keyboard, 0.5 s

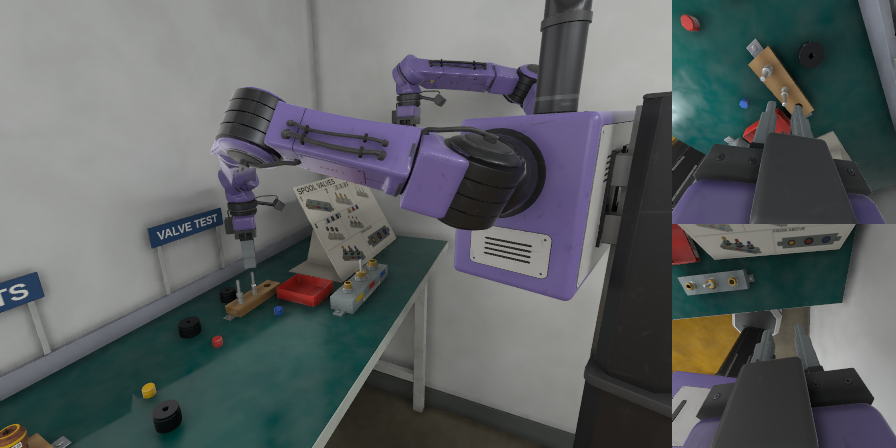R 209 71 993, 0 100 0, 41 0 91, 31. L -231 305 775, 0 100 0, -23 0 97, 24. Base. Camera 419, -1 27 96, 100 5 0

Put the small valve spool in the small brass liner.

L> a1 f17 w1
